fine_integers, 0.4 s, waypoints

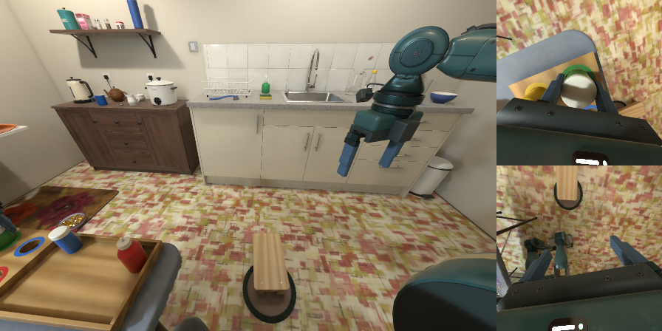R 337 -366 269, 0 0 -100, 0 -100 0, 110. L 575 566 66, 16 13 -98, 56 -83 -1, 55. Base. Camera 115 -25 473, 80 -24 -55, -29 -96 0
33655,-36563,26874,-31415,-13,0,11000,57496,56588,6635,-29172,-8985,-3009,5519,0,0,0

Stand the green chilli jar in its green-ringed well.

33656,-36573,26870,-31415,-18,-6,11000,57510,56592,6155,-29171,-8988,-3013,4683,-22,-16,3
